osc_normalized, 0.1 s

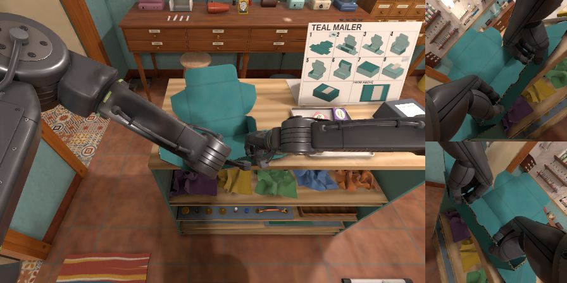R 477 -118 891, 0 -1 -100, 87 49 0, 0, tips 13 33 104, 17 46 105, 2 42 105, -11 39 102, -23 40 92. L 451 -6 893, 0 0 -100, -100 1 0, 0, tips 13 -32 104, 17 -45 106, 3 -43 104, -11 -39 102, -24 -41 92. Base. Head 0 50. Camera 131 0 1377, 64 0 -77, 0 -100 0

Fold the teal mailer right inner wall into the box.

[-0.040, 0.026, -0.007, 0.005, 0.002, -0.075, 0.99, 0.000, 0.000, 0.000, 0.000, 0.000, 0.000, 0.000, 0.000, 0.000, 0.000, 0.000, 0.000, 0.000, 0.000, 0.000, -0.008, 0.030, -0.011, 0.001, -0.003, -0.076, 1.00, 0.000, 0.000, 0.000, 0.000, 0.000, 0.000, 0.000, 0.000, 0.000, 0.000, 0.000, 0.000, 0.000, 0.000, 0.000, 0.000, 0.000, 0.000, 0.000, 0.000]
